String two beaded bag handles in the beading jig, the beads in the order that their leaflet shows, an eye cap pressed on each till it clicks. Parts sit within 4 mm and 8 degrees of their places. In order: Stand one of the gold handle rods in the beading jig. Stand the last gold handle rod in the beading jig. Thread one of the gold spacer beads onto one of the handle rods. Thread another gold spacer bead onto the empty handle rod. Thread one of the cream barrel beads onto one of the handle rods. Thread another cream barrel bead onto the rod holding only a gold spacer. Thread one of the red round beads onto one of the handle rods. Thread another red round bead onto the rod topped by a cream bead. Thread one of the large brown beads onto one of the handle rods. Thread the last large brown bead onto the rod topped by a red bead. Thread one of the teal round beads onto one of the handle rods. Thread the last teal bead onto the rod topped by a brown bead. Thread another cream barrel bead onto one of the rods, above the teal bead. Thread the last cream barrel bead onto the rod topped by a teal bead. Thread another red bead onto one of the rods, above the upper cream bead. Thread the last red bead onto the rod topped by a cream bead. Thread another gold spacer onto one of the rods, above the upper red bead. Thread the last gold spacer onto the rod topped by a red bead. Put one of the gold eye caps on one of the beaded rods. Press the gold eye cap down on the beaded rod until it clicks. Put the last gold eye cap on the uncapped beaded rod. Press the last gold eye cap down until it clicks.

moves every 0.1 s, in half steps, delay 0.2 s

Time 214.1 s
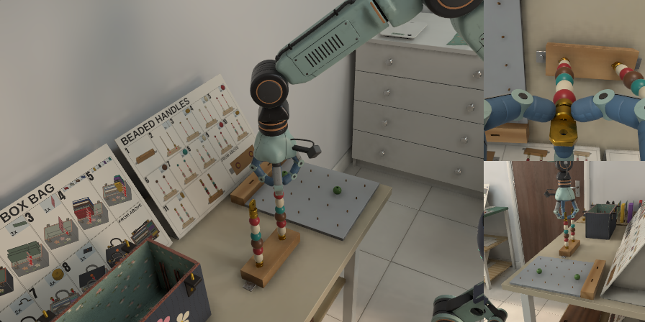C534 R502660455500600500413500451020t500481632i515508632m484508633e579556450

Rm499501500
Rt500499501
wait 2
R500510500t500491500i508505500m492505500
R500524500
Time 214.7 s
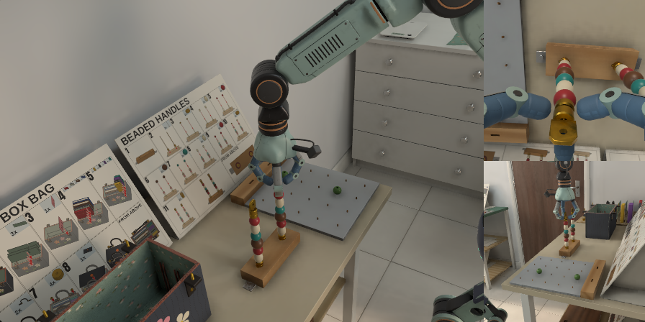C534 R502660455500600500413500451026t500479633i518510632m482510633e579556450

R500542500
R498554501
R500552500
R501542502
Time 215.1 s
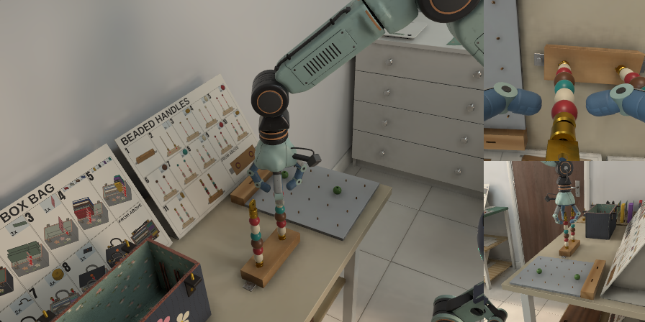C534 R502668455500600500413500451043t500470633i525515632m474515633e576559450

R501528502
R500518500
R500514500
R500516500
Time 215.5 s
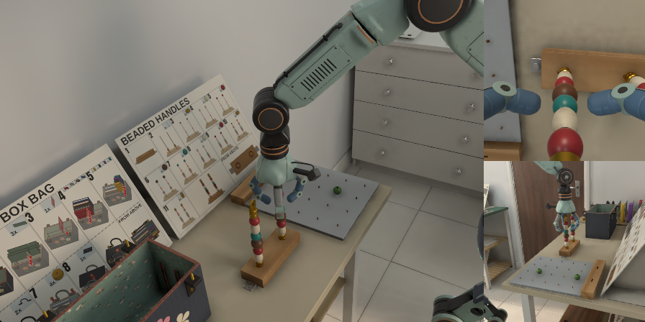C534 R502674455500600500413500451044t500470633i526515632m474515633e573561451

R500516500
hold
hold
R502502499t500495505i507504507m493504507
R502488499t500493507
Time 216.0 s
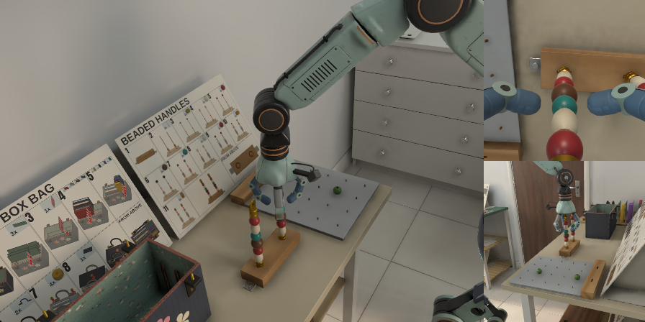C534 R502675455500600500413500451044t500470633i526515632m474515633e573561451

R500458500
R500428500t500495504
R500410500t500498501
R500400500t500498501
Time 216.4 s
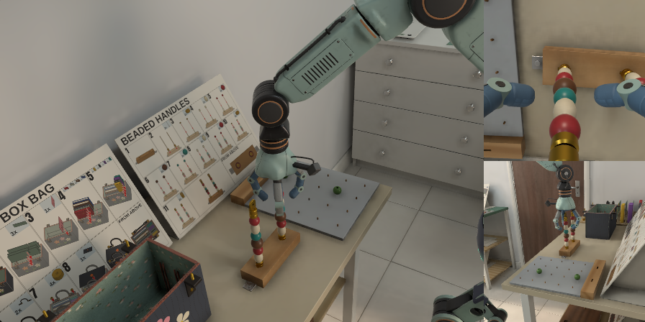C534 R502664455500600500413500451060t500462640i532519639m467519640e577558450

R501400498t500501499
R509404494
R535432476
R559462457
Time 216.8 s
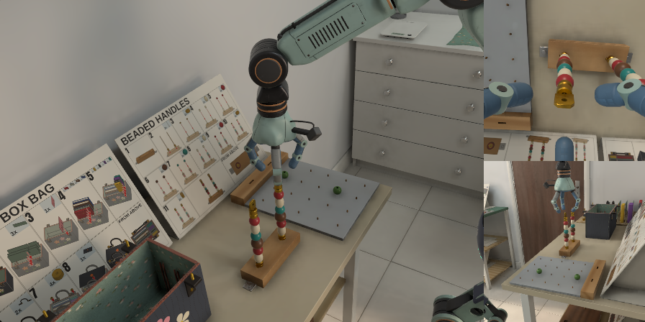C534 R503644454500600500413500451059t500462640i532519639m467519640e585551449

R569482450
R566494453
R547500466
R528502482
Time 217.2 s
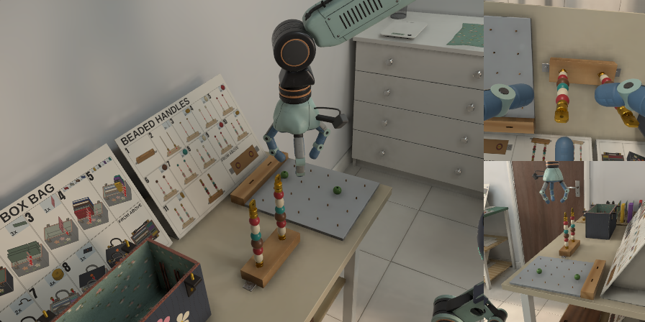C534 R518639443499600500413500451059t500463640i532519639m467519640e598543446

R512502492
R503500497
hold
hold
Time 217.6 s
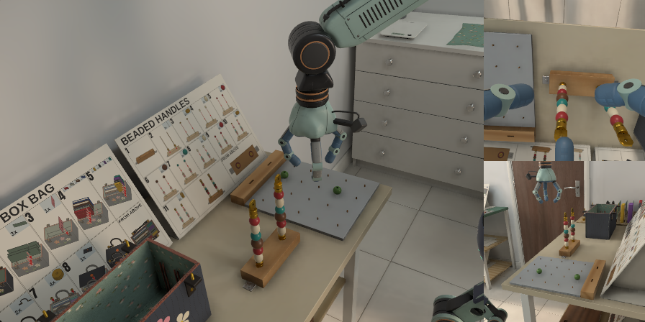C534 R521639442500600500413500451059t500463640i532519639m467519640e601541446

hold
hold
hold
hold
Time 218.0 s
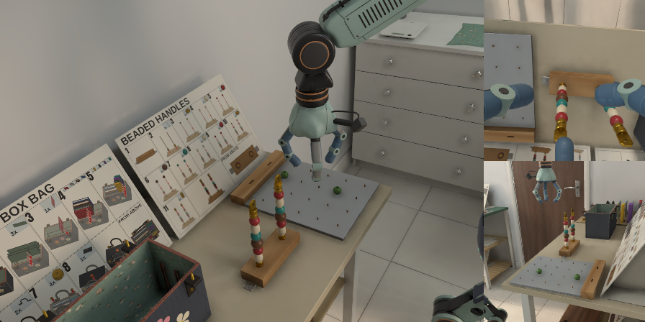C534 R521639442500600500413500451059t500463640i532519639m467519640e601541446

hold
hold
hold
hold
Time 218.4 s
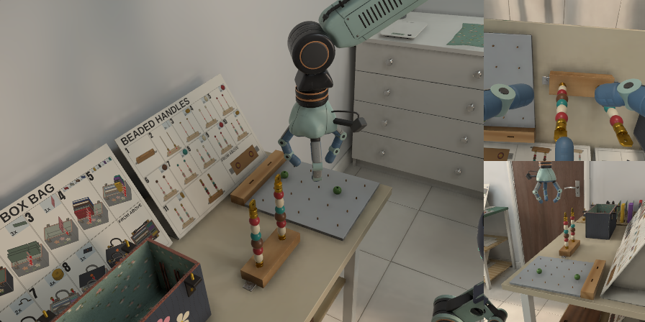C534 R521639442500600500413500451059t500463640i532519639m467519640e601541446

done
